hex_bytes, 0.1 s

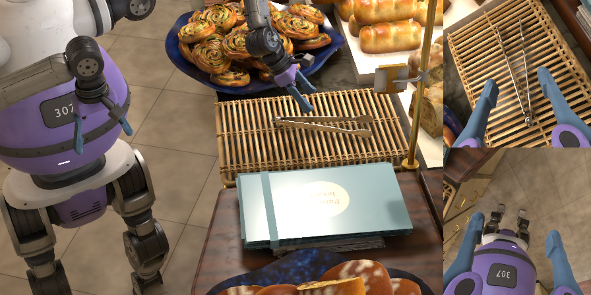R -325 1019 1216, 0 100 0, -89 0 -46, 100. L 151 1220 1579, 55 83 -10, -17 0 -99, 66. Camera 1324, -4 66 75, 100 7 0

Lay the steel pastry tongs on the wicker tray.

8008008008008008000007EB7FF837800800800583
